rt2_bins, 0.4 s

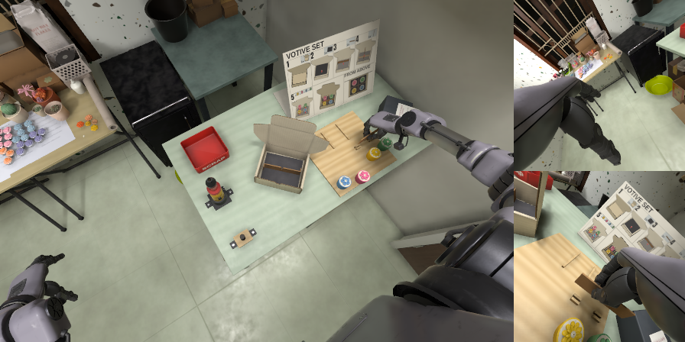R 320 -656 107, 5 0 -100, 100 4 5, 0, tips 15 39 124, 21 53 126, 5 52 125, -12 43 55, -28 40 51. L 487 386 229, 0 0 -100, -100 0 0, 96, tips 15 12 123, 26 -105 124, 5 -106 125, -16 -106 122, -40 -102 103. Base. Camera 205 -34 930, 29 -22 -93, -60 -80 0

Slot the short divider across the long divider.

0 120 209 137 133 131 155 255 128 128 128 128 128 128 128 128 128 128 128 128 128 128 128 128 128 128 128 128 128 0 128 128 128 128 128 128 128 128 128 128 128 128 128 128 128 128 128 128
